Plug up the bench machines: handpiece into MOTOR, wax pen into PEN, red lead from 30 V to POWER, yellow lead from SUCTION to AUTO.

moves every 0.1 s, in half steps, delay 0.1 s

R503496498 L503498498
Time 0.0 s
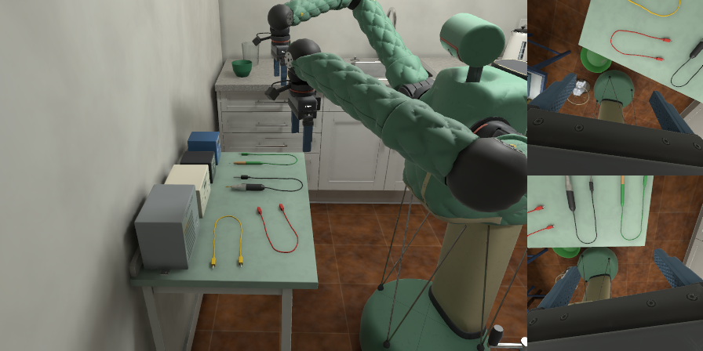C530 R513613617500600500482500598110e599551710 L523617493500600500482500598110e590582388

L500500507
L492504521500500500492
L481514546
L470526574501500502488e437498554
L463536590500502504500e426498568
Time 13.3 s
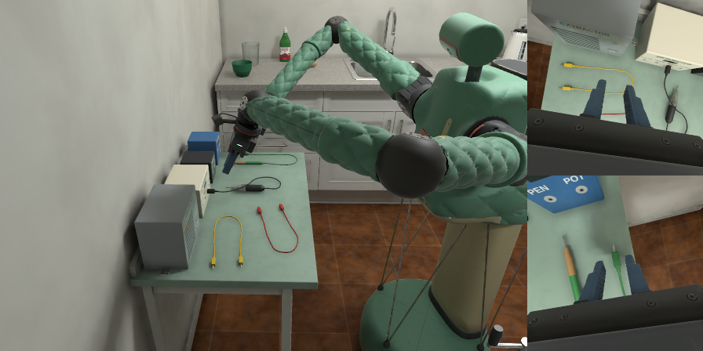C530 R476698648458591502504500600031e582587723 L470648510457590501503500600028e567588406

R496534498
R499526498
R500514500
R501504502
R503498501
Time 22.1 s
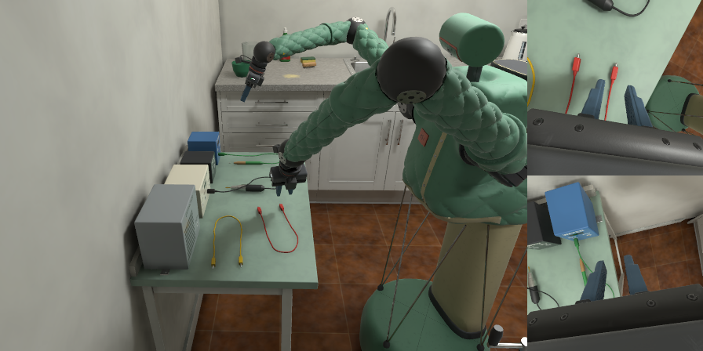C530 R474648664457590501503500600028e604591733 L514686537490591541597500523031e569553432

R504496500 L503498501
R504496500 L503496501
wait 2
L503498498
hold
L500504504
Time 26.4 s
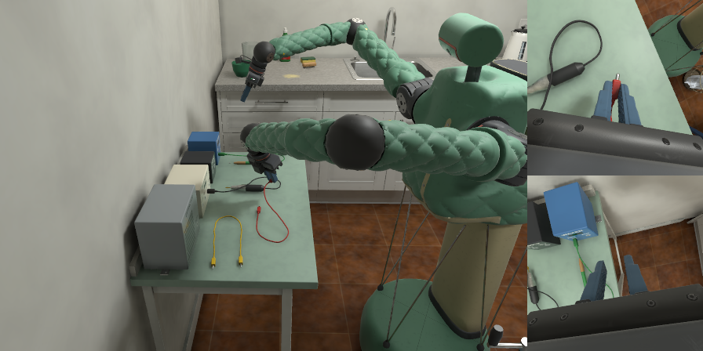C530 R474648664457590501503500600028e605591733 L505684557530591530571500429011e548590434

L480490529500592500500
L479492527501592502500
L478494530501590502500e461528610
L477496528500588500500e468520610
L475494529500592500500
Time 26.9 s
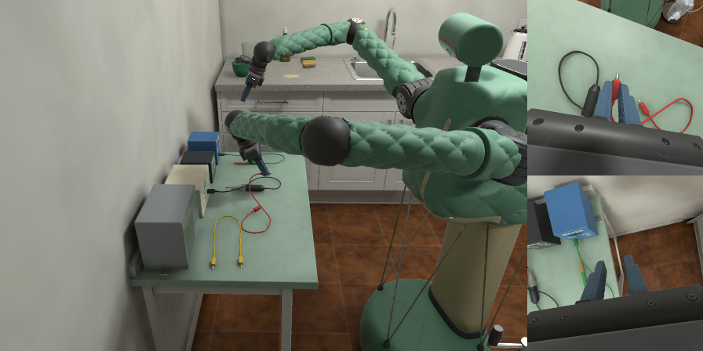C530 R474648664457590501503500600028e605591733 L499682565543590499497500400011e537599456

L473496528499590503500
L471498529499592503500
L471500529500592500500
L471502529500590500500
L468502531501590502500e496500579
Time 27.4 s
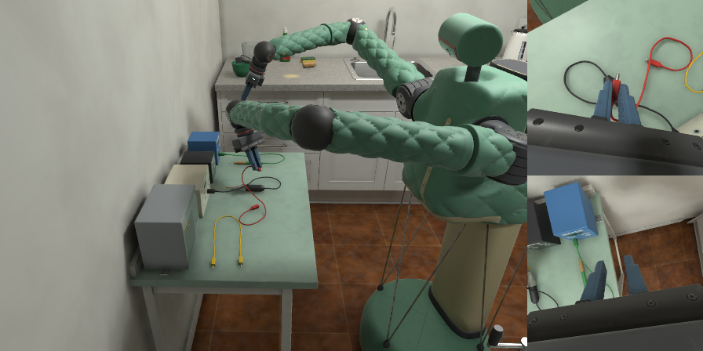C530 R475648664457590501503500600028e605591733 L491682573528590468425500434011e533601479

L468502531501590502500
L468502531501590502500
L467506534500590500500
L462506534500590500500
L463508539501592502500
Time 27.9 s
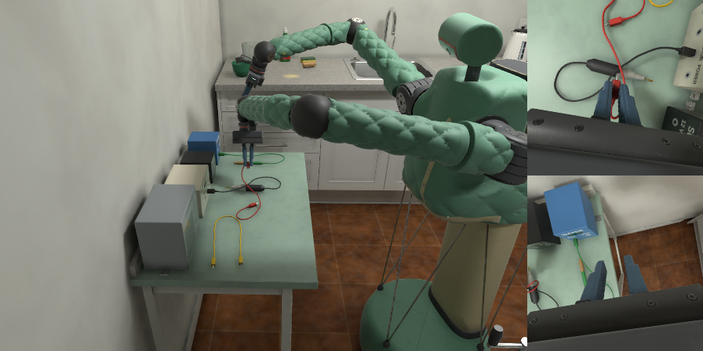C530 R475648664457590501503500600028e605591733 L481684582496590457400501510011e533599492

L463508539501590502500
L464510541500592500500
L461510540500588500500
L459514541501590502500
L458516542501588502500e495526499
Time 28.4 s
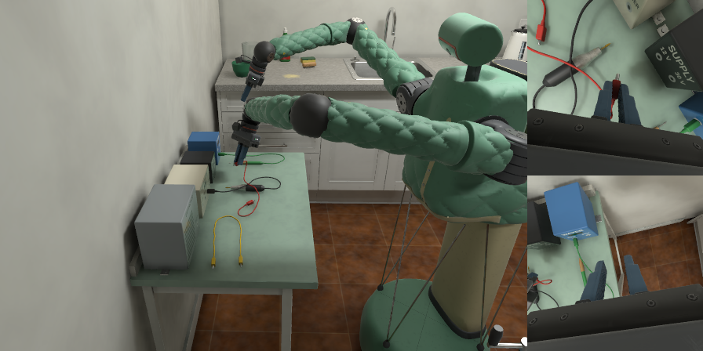C530 R475648664457590501503500600028e604590733 L471687593466590473439501579011e533599494

L454520544500588500500
L451524543500574500500
L450528537503562501500
L461524524503536501500
L471516510
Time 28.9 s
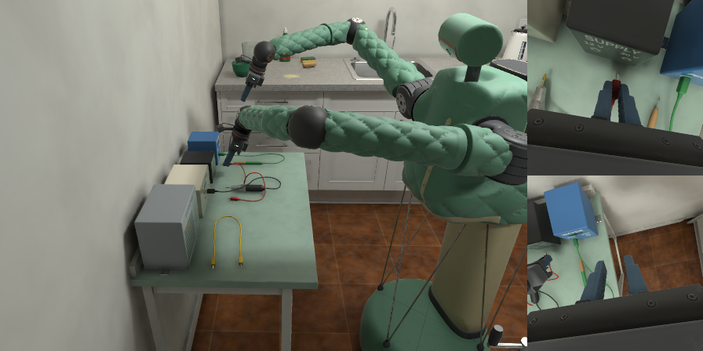C530 R475648664457590501503500600028e605591733 L458694604457590500501500600011e531606492

hold
L497498499
L502496496
hold
hold
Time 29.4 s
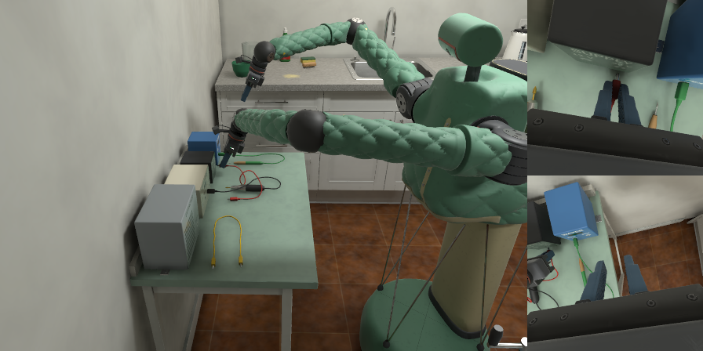C530 R475648664457590501503500600028e605591733 L455696605457590501503500600011e531609493

hold
L497496499
L491496501
L486496499
L483496499500500500500
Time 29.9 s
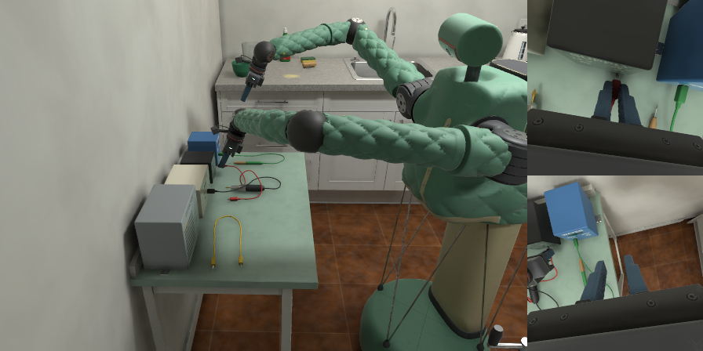C530 R475648664457590501503500600028e605591733 L453696605457590501503500600011e531610494

L486496499
L486498499
L483498499
L480498498
hold
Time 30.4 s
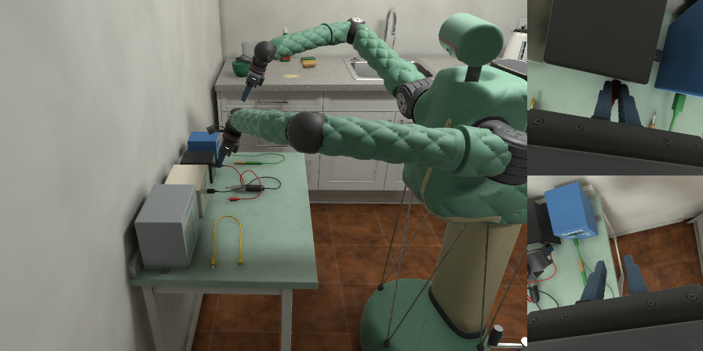C530 R475648664457590501503500600028e604591733 L450696605458591501503500600011e531612496

R502498499
hold
hold
L496498498
L503498498
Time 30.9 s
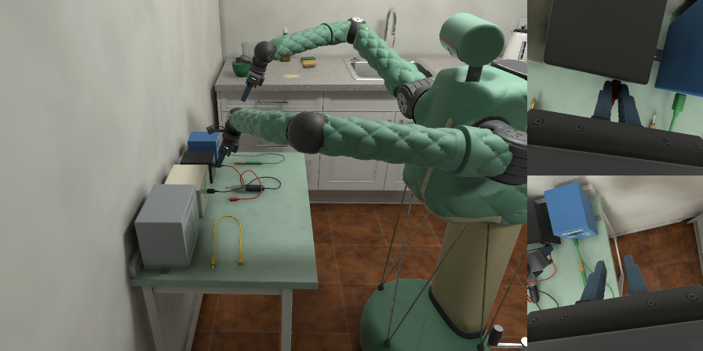C530 R475648664457590501503500600028e604590733 L450696605459591501503500600011e531612496

L506498499
hold
hold
hold
L505498497500500500517
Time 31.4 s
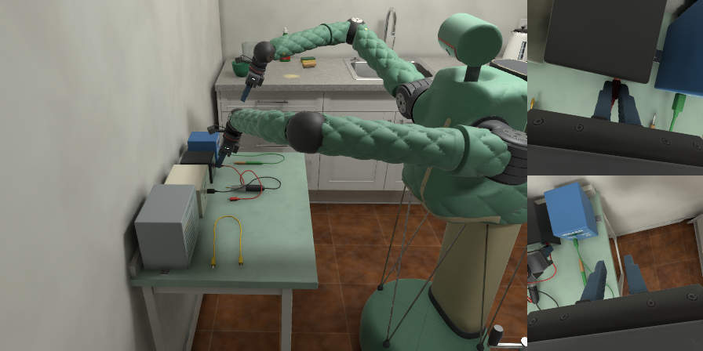C530 R474648664457590501503500600028e604591733 L450696605457590501503500600011e531611495

hold
hold
hold
R503494498 L504492500
R505480492 L511480498
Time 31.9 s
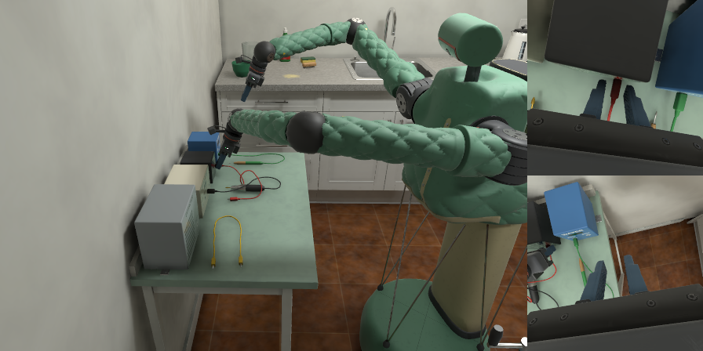C530 R475648664457590501503500600028e605591733 L451696605457590501503500600028e531611495

R505458485 L520464495500502500500
R507424473501500495500 L536438478500512500500
R510398459501500490500 L552420459500522500503
R512384446500500484500 L562420437500534500500
R510382440499500479500 L568432424500542500500
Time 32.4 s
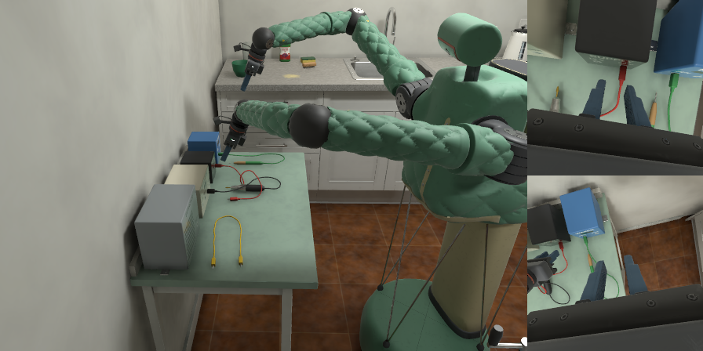C530 R476632658461592501503500600028e603579728 L459683600457590506514500599031e532603486

R509382438500500477500 L565452419500538500500
R509388438500500477500e457418433 L557470428499528498500
R511396444499500482500 L543484448499516498500
R510410454498500489500 L530490468
R507434470500500496500
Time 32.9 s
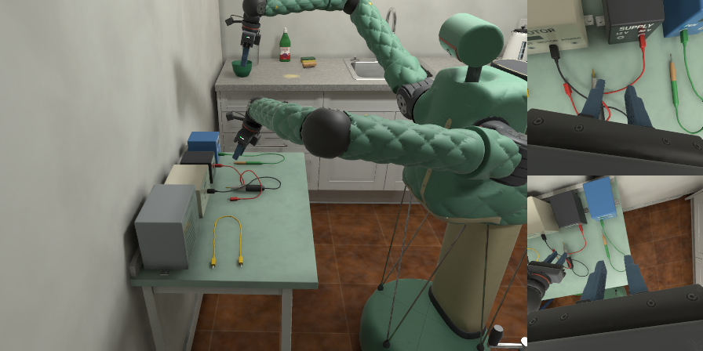C530 R478603643478598501503500600028e597556713 L473674583460590516538500592031e537595459

R507456481 L507496496
R505480490
hold
R502496496
hold
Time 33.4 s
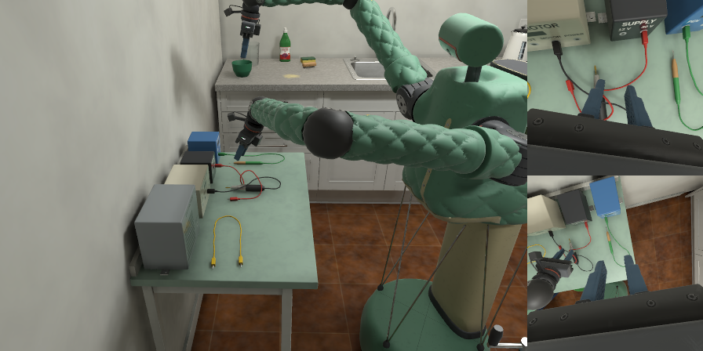C530 R478596639480598501503500600028e596550708 L474674582460590516538500592031e538595457

L503496498
hold
hold
R505496497 L503496498
hold
R502496496
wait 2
L504500484
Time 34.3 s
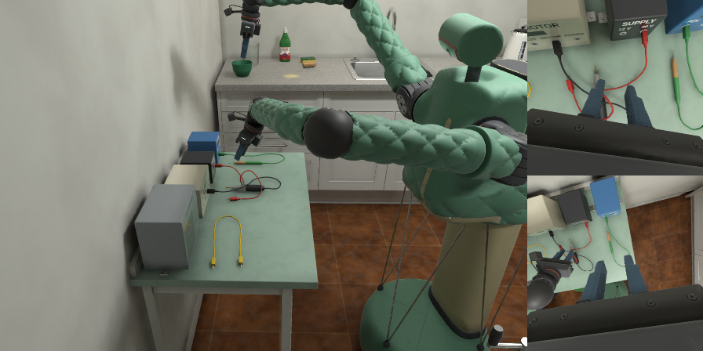C530 R478596639480598501503500600028e596550708 L474674582460590516538500592031e538595457

L505506462500494500500e503506482
L507518430500476500500e508504467
L509528410500458500500e509506464
L510538408500448500500e506512471
L509536422500450500500e502510485
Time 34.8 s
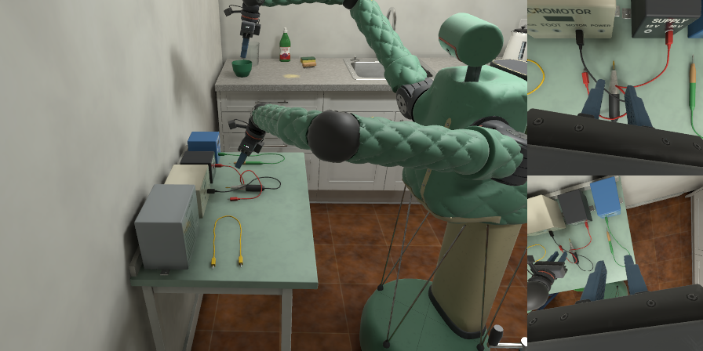C530 R478596639479598501503500600028e596549708 L475678569458590509523500597031e541594449

L506532445500462500500
L504522472500480500500
L504512488
L503502493500498500500
hold
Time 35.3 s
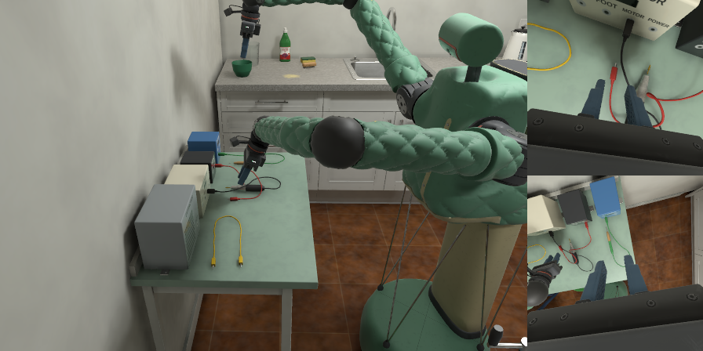C530 R478596639480598501503500600028e596550708 L476686557457590498495500600031e542595445

hold
L502508499
L502522499500500500495
L498540497
L495548496500498500493
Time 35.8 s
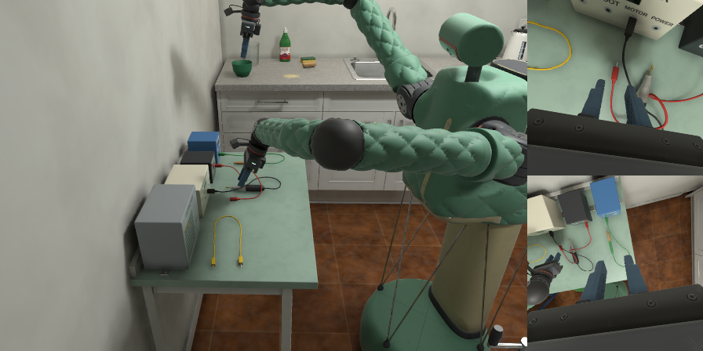C530 R479596639479598501503500600028e596550708 L476688557457590498495500600031e541596445

L490554495
L484552496
L479542496
L480532498
L484516496
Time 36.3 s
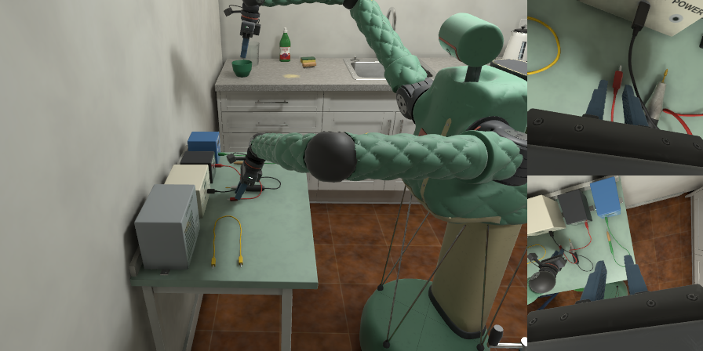C530 R478596639480598501503500600028e596550708 L472702556458591497494500600024e539605447

L491508496
L496502498
hold
hold
L502496499500500500476
hold
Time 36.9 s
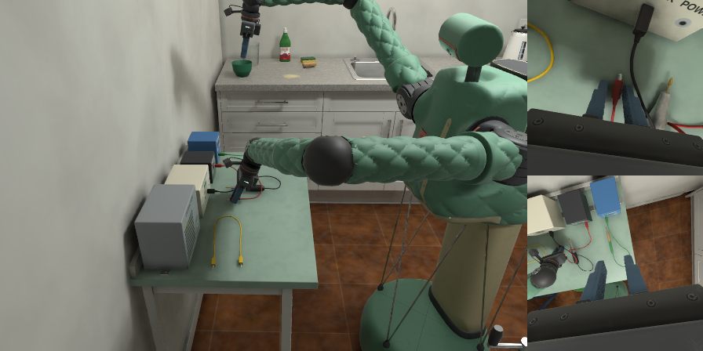C530 R478596639480598501503500600028e596550708 L469705556458591497494500600024e538607448

hold
hold
hold
hold
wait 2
L506486499
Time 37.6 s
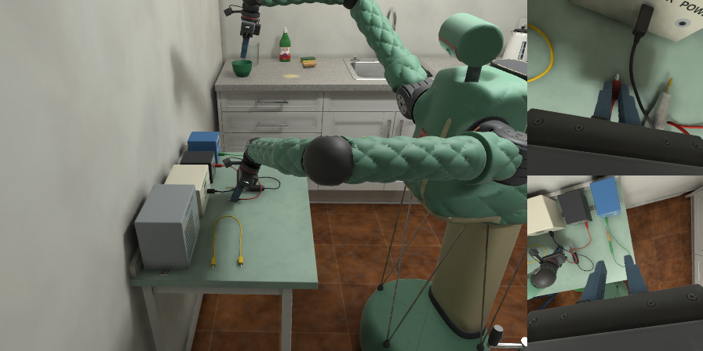C530 R478596639480598501503500600028e596550708 L469705556458591497494500600011e538607448

L511470498
L519446496
L521430497e508464498
L501432518499504503500
L476450542500508504500
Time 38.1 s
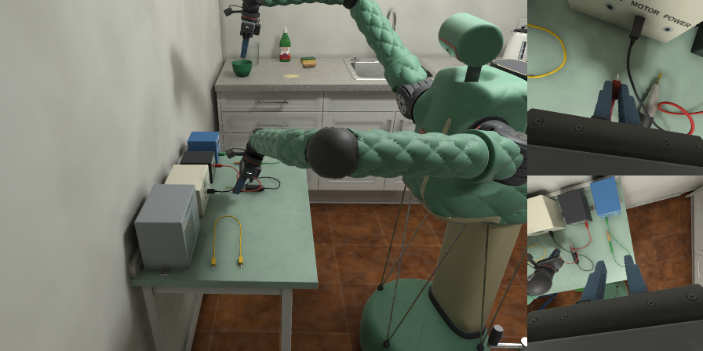C530 R478596639480598501503500600028e596550708 L472694556457590498494500600011e540601446

L450482553500510504500
L437506550501510506500
L437522536501508506500
L444526520
R507494496500500500500 L462522507499502503500
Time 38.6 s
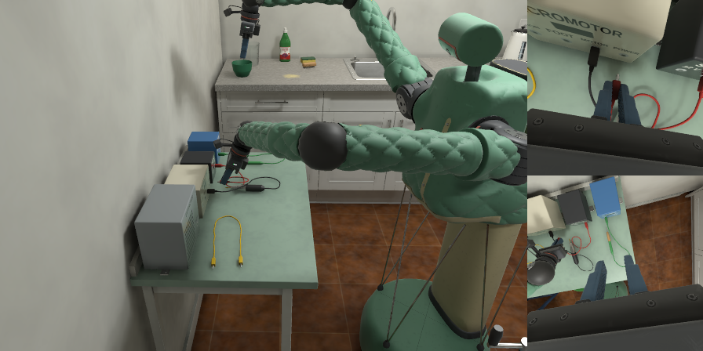C530 R478596639480598501503500600028e596549708 L458693567454589501502500600011e536603457

L478512502
L492504498
hold
hold
hold
hold
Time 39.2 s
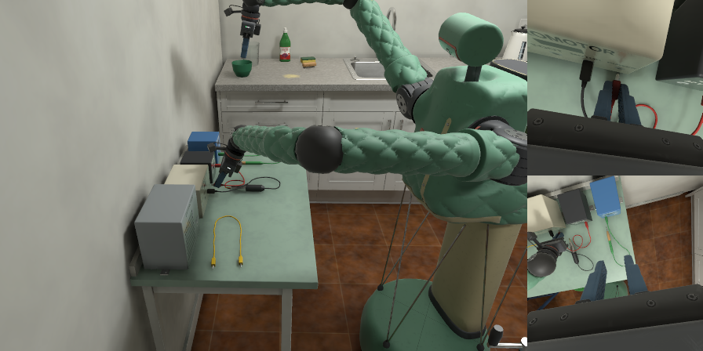C530 R479596639480598501503500600028e596550708 L453696568453588501503500600011e535606461

hold
L497496499
L490496499
L486496499
L483496499
L485498498
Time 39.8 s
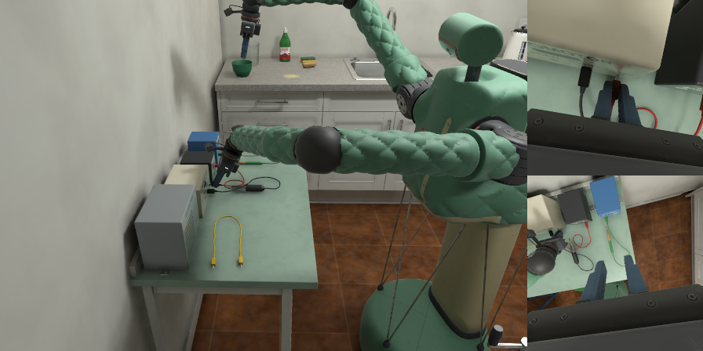C530 R479596639480598501503500600028e596549708 L451696568453588501503500600011e534607461

L483498499
L478498499
L476498498501500502500
hold
hold
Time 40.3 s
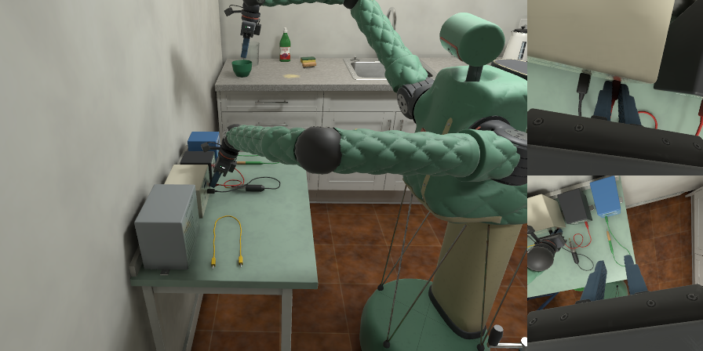C530 R479596639480598501503500600028e596549708 L449696568455590501503501600011e534608463

L495498499
L505498497
hold
L506498499
hold
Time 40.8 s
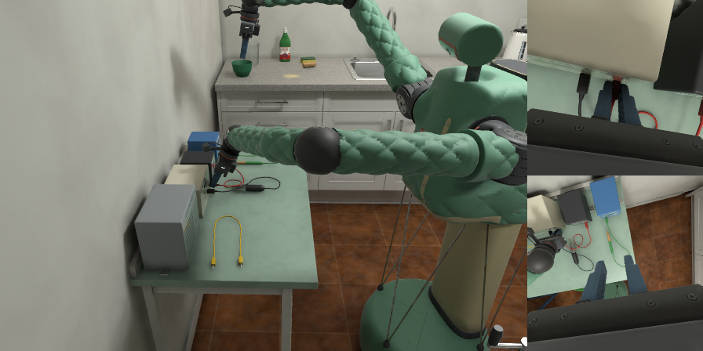C530 R478596639480598501503500600028e596550708 L449696568454589501503500600011e534608462

hold
L503496498
R503496498 L503496498500500500500
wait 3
L503496498
hold
hold
L503496498500500500517
hold
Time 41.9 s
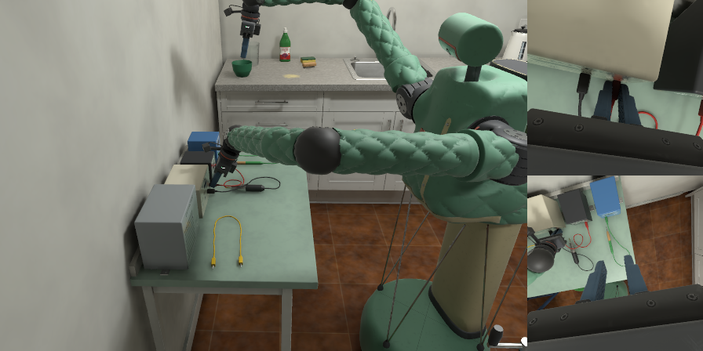C530 R479596639480598501503500600028e596549708 L449696568453588501503500600011e534608462

hold
hold
hold
L506488499
L511474496
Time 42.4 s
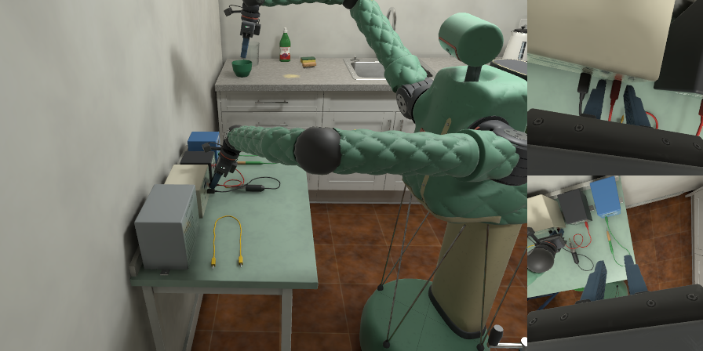C530 R479596639480598501503500600028e596549708 L449696568453588501503500600028e534608462

L523452479500494500500
L533432454500484500500
L538430428502470499500
L540444411501456497500
L538462397501448497500
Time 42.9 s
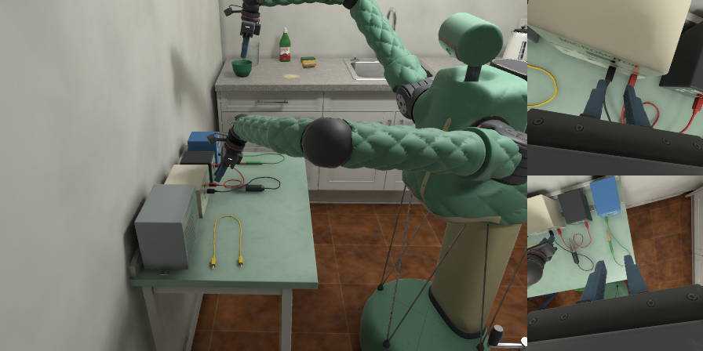C530 R479596639480598501503500600028e596549708 L456683557454589495488499599028e538599454

L538474393499442498503
L538482388499440498500e518484461
L534490390501440497500e518488464
L533496389501438497500
L535502388501436497500
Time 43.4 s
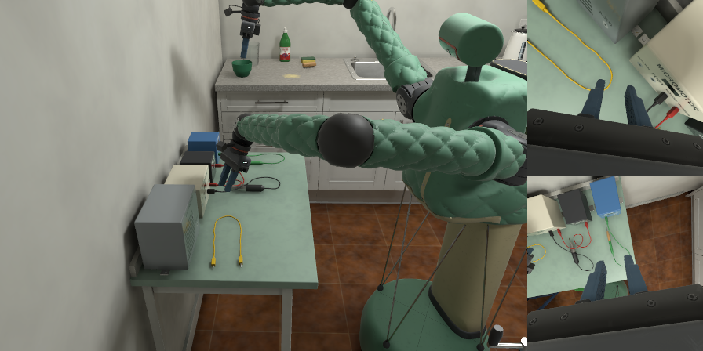C530 R478596639480598501503500600028e596550708 L465678530464589474440499580031e545591440

L536508389502438499500
L533512389502438499500
L531516393502440499500
L532520394499440498500e516518460
L532526394499442498500e517520459
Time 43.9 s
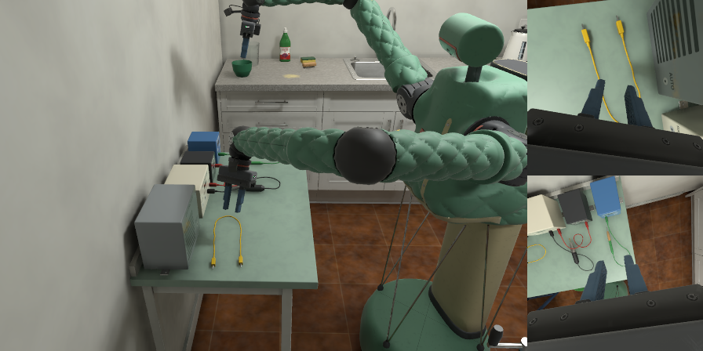C530 R478596639480598501503500600028e596550708 L473681502484590460407499536031e551593426

L532532394502442499500e520526455
L528542404502450499500
L521548419500462500500
L516544449500478500500
L510536473500490500500
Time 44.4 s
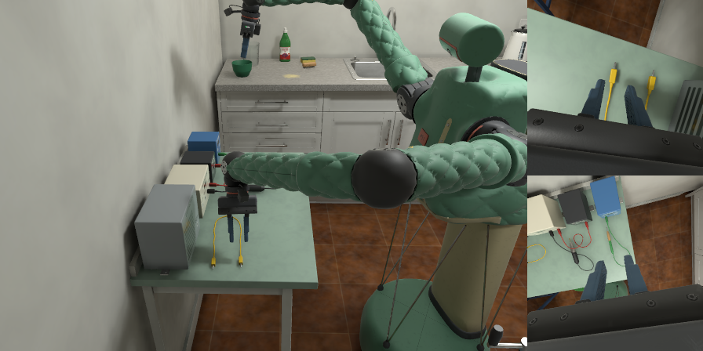C530 R479596639480598501503500600028e596550708 L479692478502591458400500494031e558598413

L505520490
hold
hold
hold
hold
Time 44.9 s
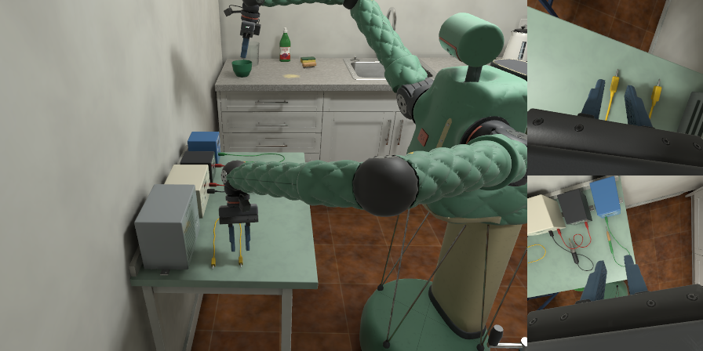C530 R479596639480598501503500600028e596550708 L480696476504591458400500491031e558601411

L502498499
hold
L500500500
hold
hold
L503498498
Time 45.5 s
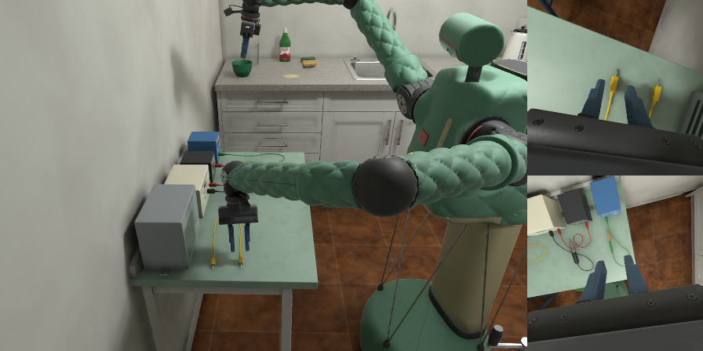C530 R478596639480598501503500600028e596550708 L480697476504591458400500492031e558601411

L502508496
L501522495
L502532492500502500500
L502534492
L503526493
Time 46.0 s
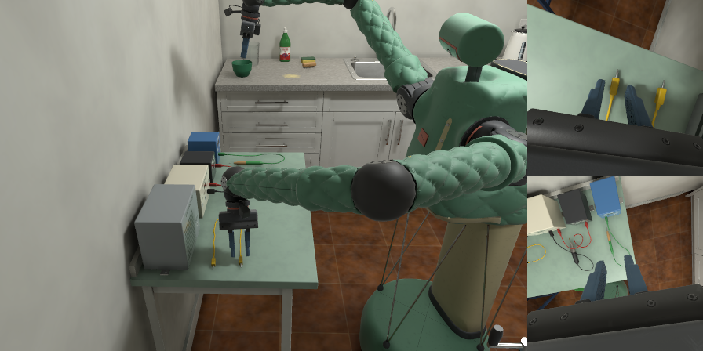C530 R478596639480598501503500600028e596550708 L480702475503590458400500492031e558604411

L502514496
hold
hold
L502498499501500502469
hold
L503498498500500500500
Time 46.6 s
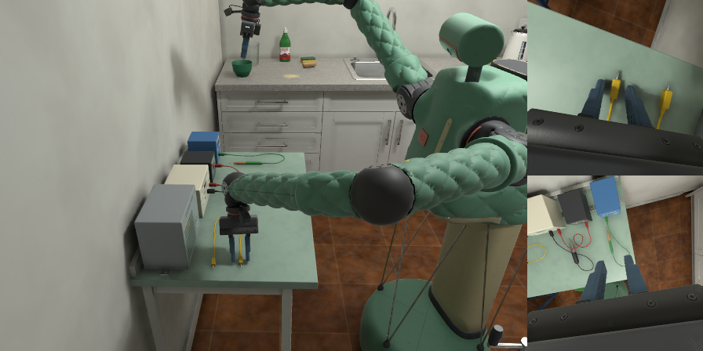C530 R479596639480598501503500600028e596550708 L480705474503591458400500492031e557606411

hold
hold
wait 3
L501482502
L500464507500504500500
L494444529500520500500
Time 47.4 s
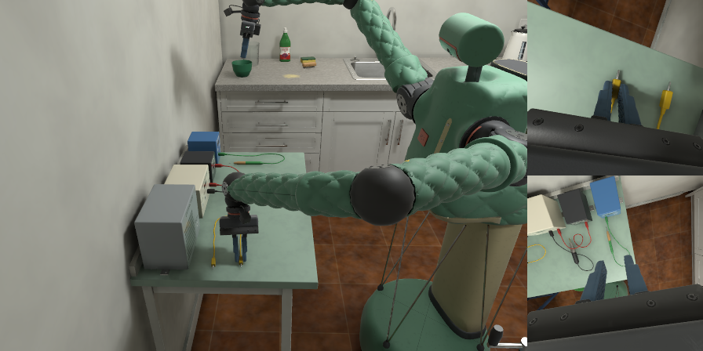C530 R478596639480598501503500600028e596550708 L480704474503591458400500492011e558606411

L490434553500538500500e486466532
L483438573500558500500e482464539
L479456581500568500500
L477472586500576500500
L476482584500574500500
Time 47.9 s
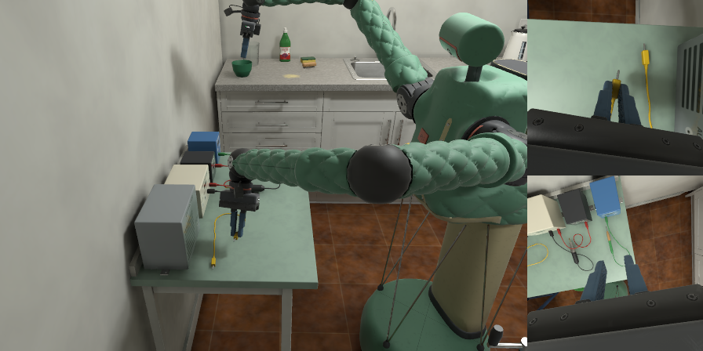C530 R479596639480598501503500600028e596550709 L476690489487590459405500531011e556597416

L475488585501576502500
L474492588501578502500e478504534
L473498587501576502500
L469502591500576500500
L466510591500574500500
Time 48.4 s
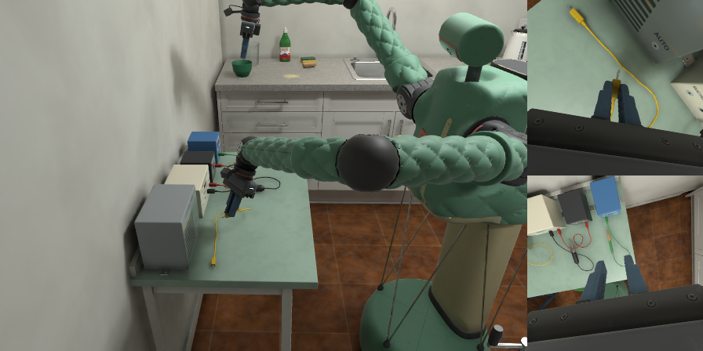C530 R478596639480598501503500600028e596550708 L469688512464590476446500584011e552595423

L460516585501570502500
L457524575501560502500
L454528558501544502500
L462524534503524501500
L474514516
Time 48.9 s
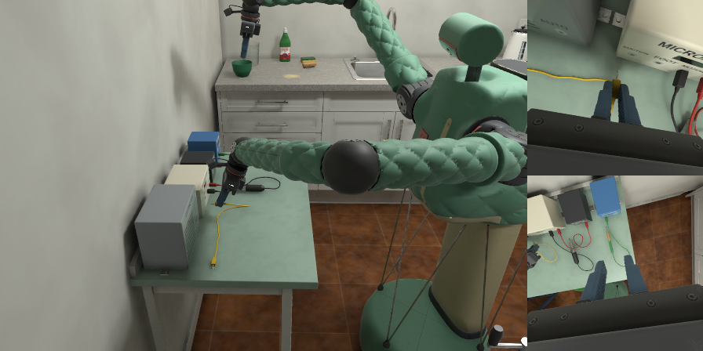C530 R478596639480598501503500600028e596550708 L458694533457590499500501600011e546603431

L488506503e487512522
Le491504517
hold
hold
hold
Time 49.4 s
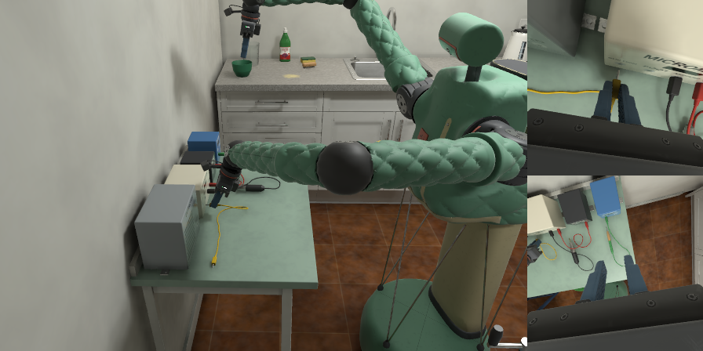C530 R479596639480598501503500600028e596550708 L454696535457590502503500600011e544604434

hold
hold
hold
hold
hold
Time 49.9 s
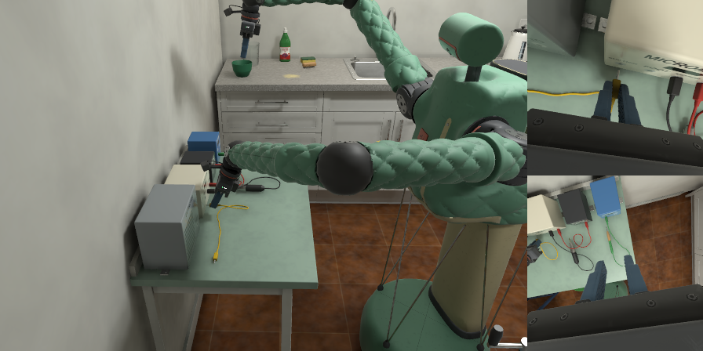C530 R478596639480598501503500600028e596550708 L454696535457590502503500600011e544604434

hold
hold
hold
L497496499499500498500
L490496499
